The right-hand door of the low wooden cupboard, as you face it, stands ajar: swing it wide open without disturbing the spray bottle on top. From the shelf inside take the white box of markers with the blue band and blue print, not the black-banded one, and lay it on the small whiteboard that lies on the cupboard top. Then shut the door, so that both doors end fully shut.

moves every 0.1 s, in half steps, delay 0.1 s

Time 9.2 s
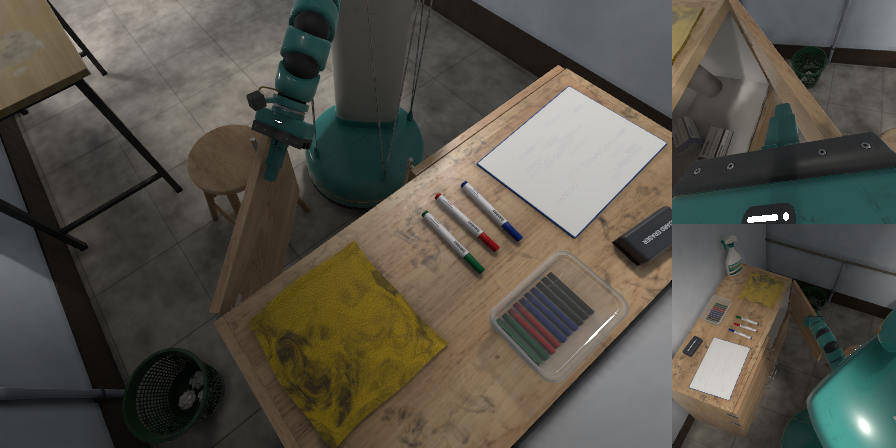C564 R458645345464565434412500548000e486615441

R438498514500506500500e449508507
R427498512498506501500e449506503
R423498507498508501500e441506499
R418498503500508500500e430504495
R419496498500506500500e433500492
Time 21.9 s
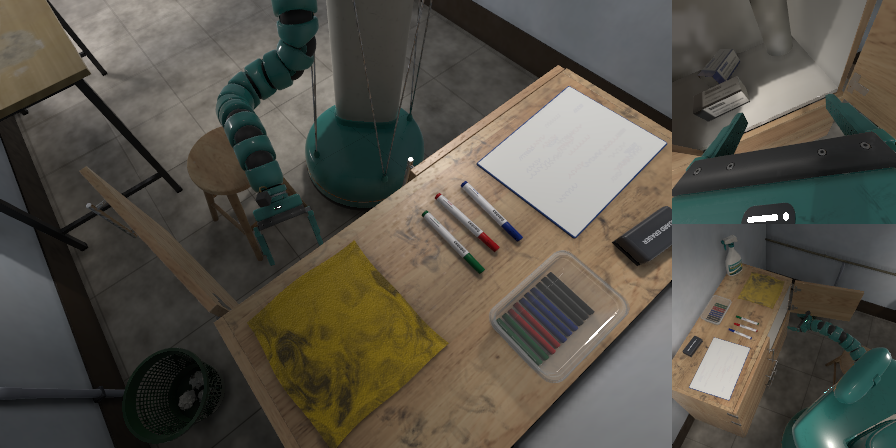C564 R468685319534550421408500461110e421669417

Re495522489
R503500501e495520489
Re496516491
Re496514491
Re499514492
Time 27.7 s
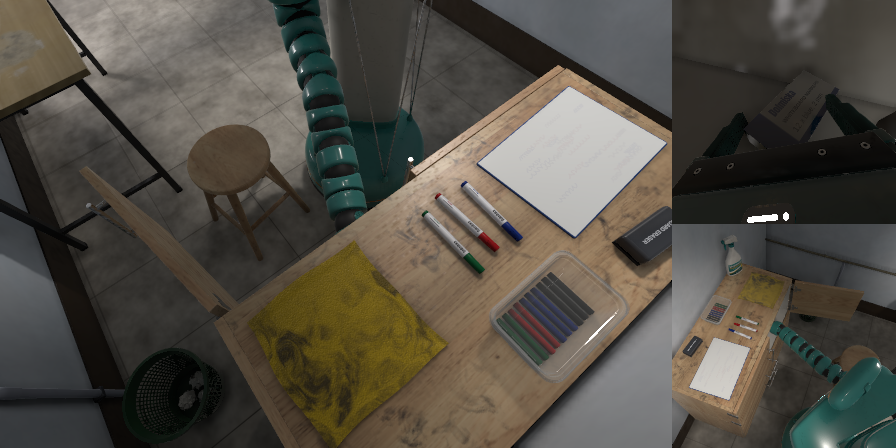C564 R548707269563548439447470421110e494666362

Re493498499
hold
hold
R501496502
hold
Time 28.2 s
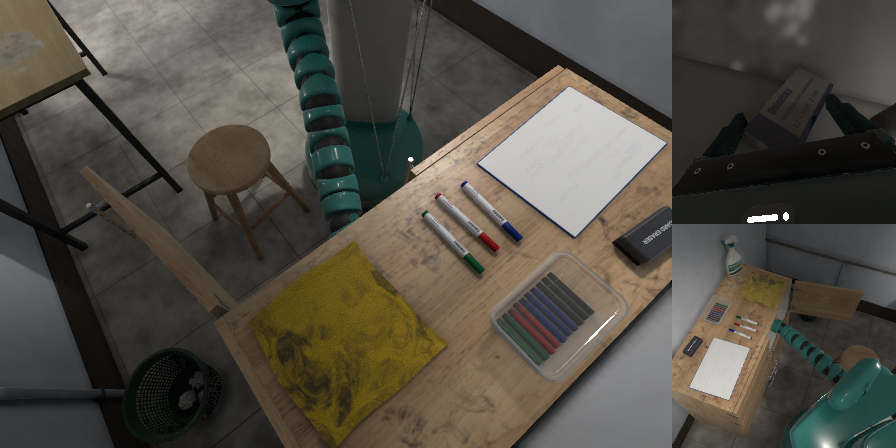C564 R546707268563548439447470421110e491665361

R499498503
hold
hold
R502500504
hold
R500498504
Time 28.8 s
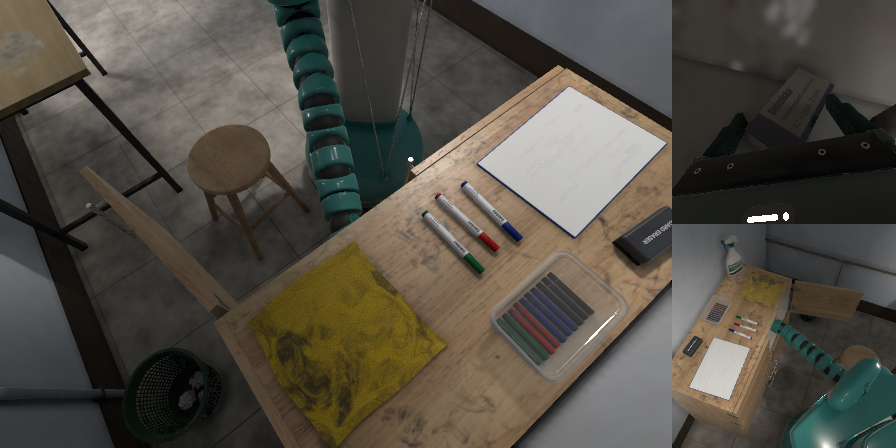C564 R546707268563548439447470421110e491664360

hold
hold
hold
hold
R503498501504508498500
R504500500509516496500
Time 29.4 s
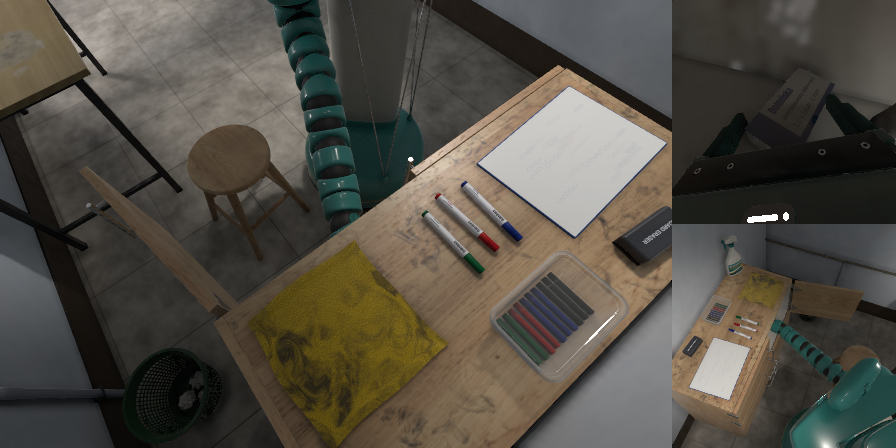C564 R546707268563548439447470421110e492666361

R507500501510522493500e540500517
R504502498510524493500
R504504498512524493500
R503502497511524491500
R504506500509522492500
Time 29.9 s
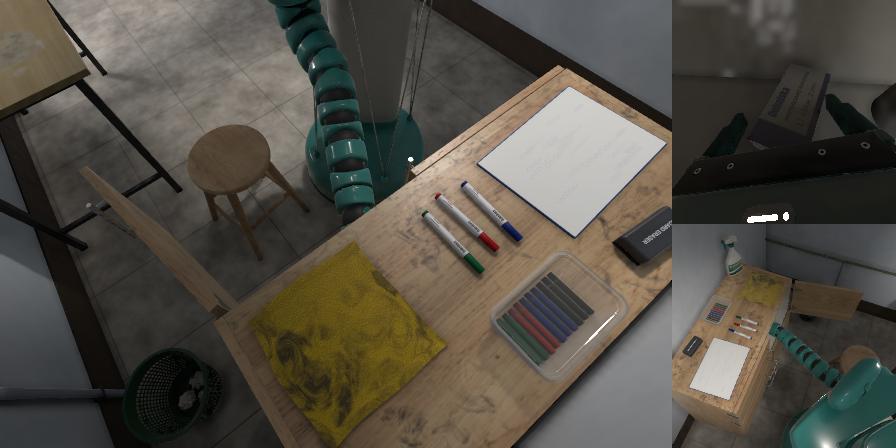C564 R547708268555550434433479428110e500663364

R500506500508522494500
R500504500510520493500
R500504500508518494500
R497506499508518492500
R499504498508518492500
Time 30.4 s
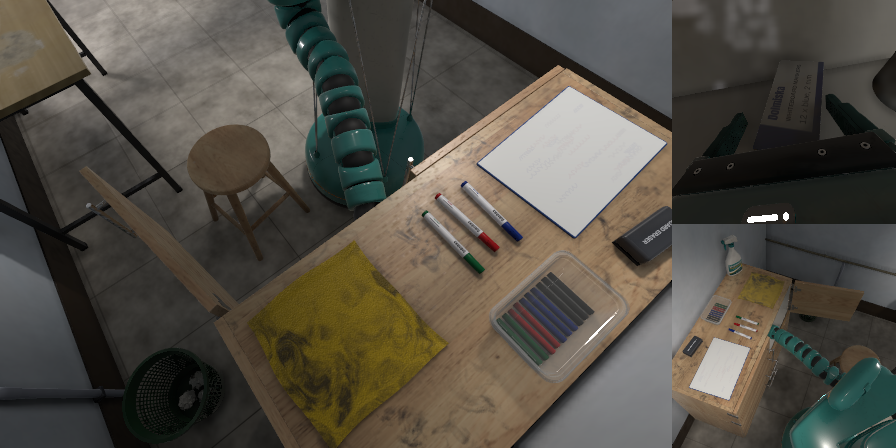C564 R547710267545553428419492442110e504655363

R497504499508516492500
R497504499506514493500
hold
hold
hold
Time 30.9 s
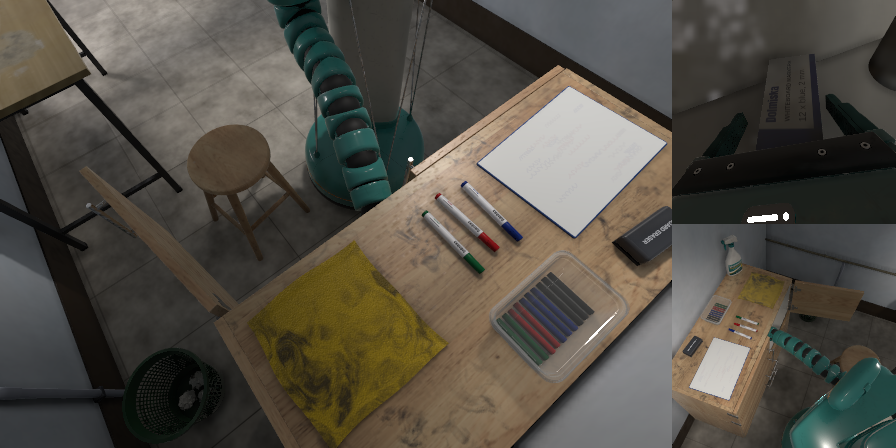C564 R547711266539554426412500453110e506655363

R501498502500500500460
R501498502500500500460
R499498503500500500460
R499498503498500501460
R501498502500500500460
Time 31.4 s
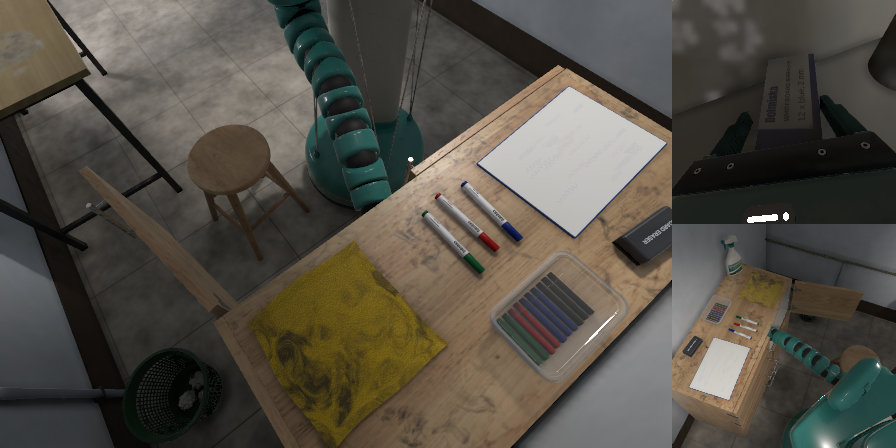C564 R547711266539554426412500453085e506655363

R499502503500500500490
R499502503500500500490
R499502503500500500490
R499502503500500500490
hold
hold
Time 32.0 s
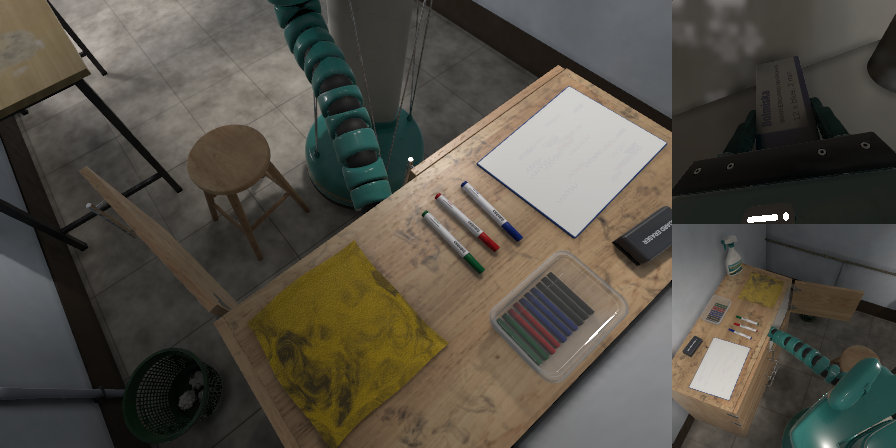C564 R547711266539554425412500453071e506655363

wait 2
R494480501497500497500e502490506
R487458499491500495500
R484436498486500493500
R480432500483500492500
R474436505483500492500
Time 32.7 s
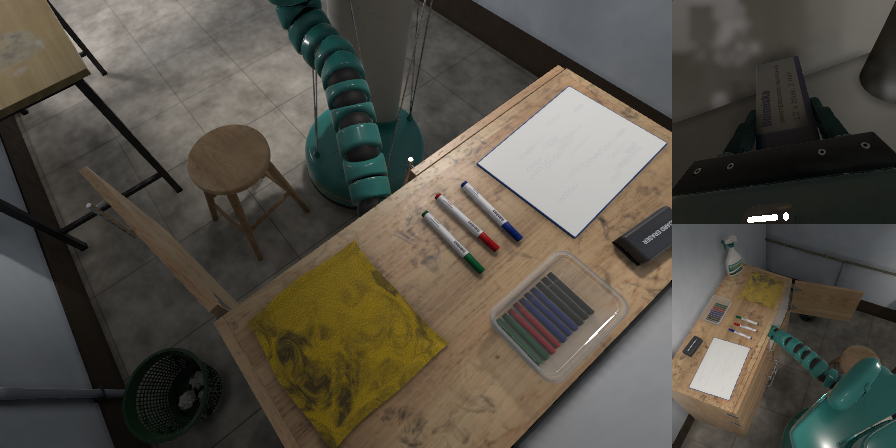C564 R545704265541549423412500453071e507653366

R466440512486500493500
R457460532e490526548
R449478548497498499500e481540556
R453492549501496502500e474542546
R468496531e479534527
